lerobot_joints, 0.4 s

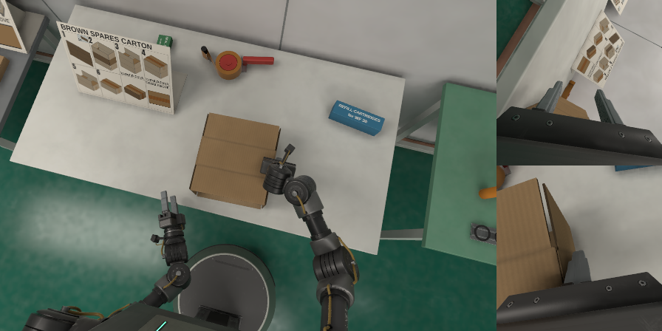R joints 39 10 -47 74 -42 -69 -94, 630 -88 137, 49 1 -87, 0 -100 0, 0. L joints -17 1 -29 87 56 7 -67, 412 270 89, 88 45 -18, 6 26 96, 61. Torso joints 915. Base. Camera 345 -49 1271, 21 5 -98, 24 -97 0
{"right_j1.pos": 39.0, "right_j2.pos": 9.7, "right_j3.pos": -47.3, "right_j4.pos": 74.1, "right_j5.pos": -41.7, "right_j6.pos": -68.6, "right_j7.pos": -93.8, "right_grip.pos": 0, "left_j1.pos": -17.0, "left_j2.pos": 0.9, "left_j3.pos": -28.6, "left_j4.pos": 86.7, "left_j5.pos": 55.7, "left_j6.pos": 6.5, "left_j7.pos": -66.9, "left_grip.pos": 55, "t1.pos": 915.1, "forward.pos": 0.0, "left.pos": 0.0, "turn_left.pos": 0.0}

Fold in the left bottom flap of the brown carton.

{"right_j1.pos": 39.3, "right_j2.pos": 10.2, "right_j3.pos": -49.5, "right_j4.pos": 74.3, "right_j5.pos": -39.5, "right_j6.pos": -68.1, "right_j7.pos": -93.8, "right_grip.pos": 0, "left_j1.pos": -15.9, "left_j2.pos": 2.4, "left_j3.pos": -32.9, "left_j4.pos": 81.6, "left_j5.pos": 58.7, "left_j6.pos": 14.0, "left_j7.pos": -78.9, "left_grip.pos": 55, "t1.pos": 914.8, "forward.pos": 0.0, "left.pos": 0.0, "turn_left.pos": 0.0}
